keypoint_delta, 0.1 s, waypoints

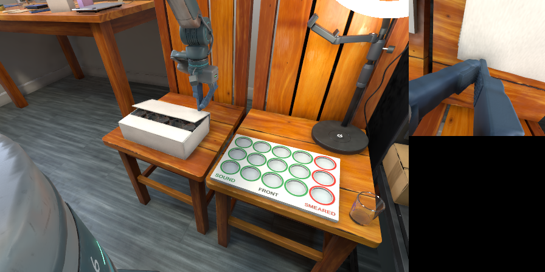R -34 393 668, 0 100 -1, -88 0 48, 0. Base. Camera 901, -4 62 78, 100 7 0

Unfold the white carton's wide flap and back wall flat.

R511510520501500500501500500 B500499499
